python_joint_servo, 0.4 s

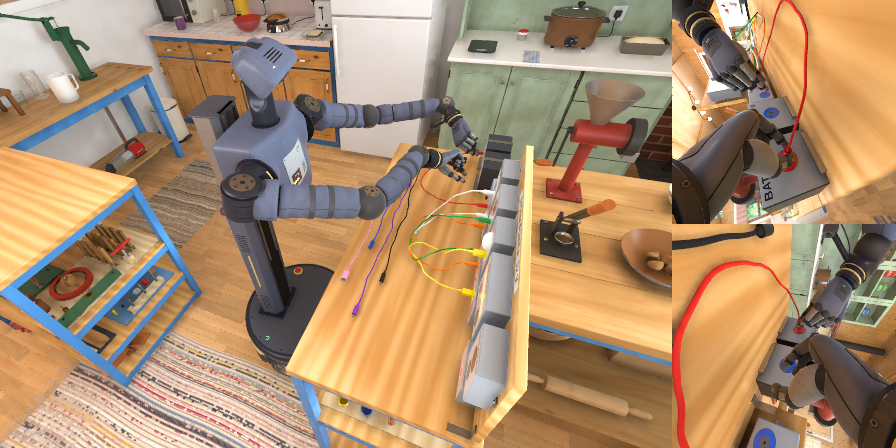R joints 76 -19 -91 55 24 -43 -2, 627 282 919, 81 -8 -57, 10 99 0, 12, tips 16 28 124, 15 66 125, 7 44 74, -10 40 66, -22 39 59. L joints 48 53 -26 54 113 -70 -140, 670 457 916, 82 -9 -56, 11 99 0, 0, tips 15 -37 124, 16 -59 125, 6 -45 63, -10 -43 56, -22 -42 51. Torso joints 644. Base. Camera 522 -787 1691, -25 67 -70, 96 28 -7
right.servo_j([1.333, -0.329, -1.590, 0.966, 0.416, -0.747, -0.042])
right.gripper.move(0.012)
right.move_thumb(0.016, 0.028, 0.124)
right.move_index(0.015, 0.066, 0.125)
right.move_middle(0.007, 0.044, 0.074)
right.move_ring(-0.010, 0.040, 0.066)
right.move_little(-0.022, 0.039, 0.059)
left.servo_j([0.830, 0.917, -0.449, 0.937, 1.964, -1.217, -2.440])
left.gripper.move(0.000)
left.move_thumb(0.015, -0.037, 0.124)
left.move_index(0.016, -0.059, 0.125)
left.move_middle(0.006, -0.045, 0.063)
left.move_ring(-0.010, -0.043, 0.056)
left.move_little(-0.022, -0.042, 0.051)
torso.move(0.644)
base.move(0.000, 0.000, 0.000)

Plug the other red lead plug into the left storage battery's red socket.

right.servo_j([1.333, -0.330, -1.590, 0.961, 0.418, -0.744, -0.045])
right.move_index(0.015, 0.065, 0.125)
right.move_middle(0.006, 0.044, 0.074)
right.move_ring(-0.010, 0.040, 0.065)
right.move_little(-0.021, 0.039, 0.059)
left.servo_j([0.971, 0.869, -0.517, 0.789, 1.905, -1.348, -2.433])
left.move_thumb(0.019, -0.071, 0.106)
left.move_index(0.023, -0.026, 0.107)
left.move_ring(-0.011, -0.043, 0.056)
